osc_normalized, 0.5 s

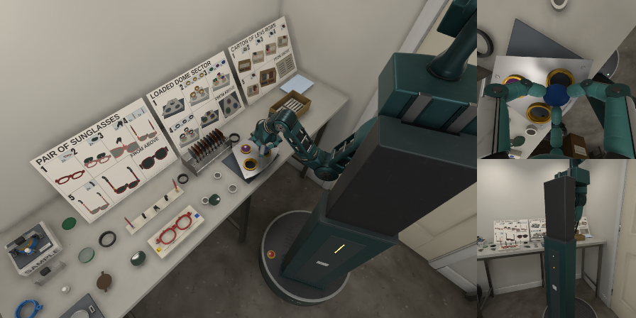R 136 363 66, 0 0 -100, -46 -89 0, 38, tips 0 -27 137, 23 14 136, -24 14 136. Base. Camera -548 277 965, 55 16 -82, 30 -95 2

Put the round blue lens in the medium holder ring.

[0.042, -0.029, 0.002, -0.006, 0.007, -0.032, 0.69, 0.000, 0.000, 0.000, 0.000, 0.000, 0.000, 0.000, 0.000, 0.000, 0.000, 0.000, 0.000]
